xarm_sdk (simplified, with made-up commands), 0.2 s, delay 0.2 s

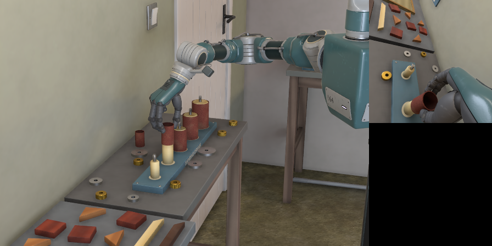R 517 -230 135, -1 2 -100, 93 37 0, 30, tips 15 22 124, 24 67 125, 6 68 125, -10 43 56, -22 42 51. Base. Camera 896 1414 752, -24 -91 -34, -97 25 0
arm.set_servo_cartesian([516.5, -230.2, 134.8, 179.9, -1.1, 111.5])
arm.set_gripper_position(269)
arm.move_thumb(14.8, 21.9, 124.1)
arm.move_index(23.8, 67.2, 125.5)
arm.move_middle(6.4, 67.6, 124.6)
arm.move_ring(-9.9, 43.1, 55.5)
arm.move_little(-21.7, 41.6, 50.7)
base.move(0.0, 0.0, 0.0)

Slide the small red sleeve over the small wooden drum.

arm.set_servo_cartesian([516.9, -230.3, 108.6, 179.8, -1.1, 111.5])
arm.set_gripper_position(138)
arm.move_thumb(16.6, 39.5, 119.6)
arm.move_index(22.1, 56.4, 122.6)
arm.move_middle(6.2, 60.0, 121.9)
arm.move_ring(-10.0, 43.4, 55.4)
arm.move_little(-21.2, 41.1, 51.4)
base.move(0.1, 0.1, 0.0)
